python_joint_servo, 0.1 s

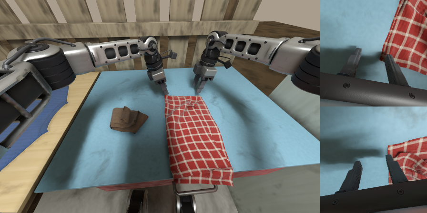R joints 95 21 -103 53 -73 82 111, 586 -156 174, -2 12 -99, -99 -16 0, 48. L joints 91 13 -95 61 -75 70 -36, 564 3 175, 5 -34 -94, -99 -15 1, 48. Torso joints 289. Base. Head 3 46. Camera 121 4 505, 69 4 -72, 5 -100 0
right.servo_j([1.664, 0.369, -1.796, 0.925, -1.266, 1.427, 1.933])
right.gripper.move(0.048)
left.servo_j([1.589, 0.233, -1.655, 1.061, -1.305, 1.223, -0.632])
left.gripper.move(0.048)
torso.move(0.289)
base.move(0.000, 0.000, 0.000)
head.move(0.053, 0.801)

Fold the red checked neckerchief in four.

right.servo_j([1.715, 0.412, -1.795, 1.054, -1.259, 1.453, 2.037])
left.servo_j([1.634, 0.256, -1.657, 1.147, -1.287, 1.240, -0.577])
